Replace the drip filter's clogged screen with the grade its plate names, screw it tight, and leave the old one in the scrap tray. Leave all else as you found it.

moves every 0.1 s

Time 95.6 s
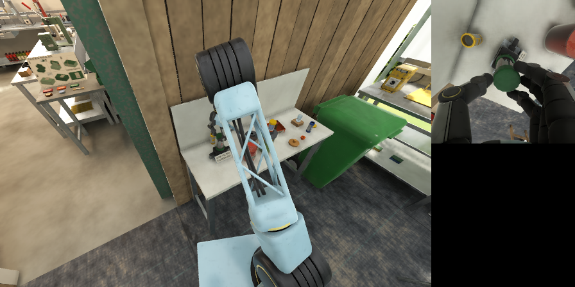C546 R504676437501600499584499446054t500467675i530530678m500545679r470521675e504540342

Rt500486500i500519500m500509499r500524503
Rt500490500i500513500m500505499r500520502
Rt500495500i500504500m500501500r500509501
Ri500499500m500498500
R500497500t500495500i500502500m500503500r500504500
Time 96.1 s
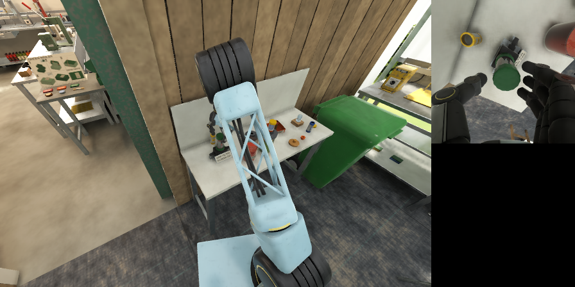C546 R504676436501600499584499445071t500456675i530544678m500551678r470542678e504540342

R500491500i500503500m500503500r500505500
R500481500m500502500r500504500
R500469500501499501500m500499500
R501459498504494501500t500496500i500504500m500502500r500504500
R503455494509487502500t500495500i500504500
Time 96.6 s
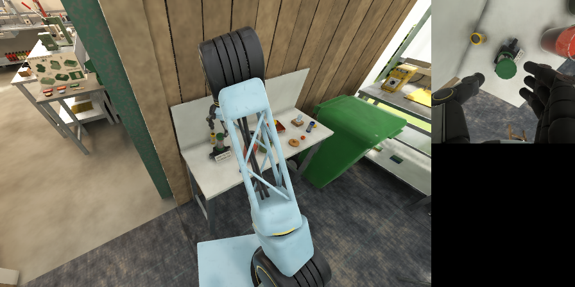C546 R504661436499600504587502451079t500451675i530548678m500553678r470548678e507534336

R503457491513481502500m500501500
R503465490515479501500m500499500
R502473491515480500500m500498500
R502479492514482499500m500497500
R502484493512486498500m500497500
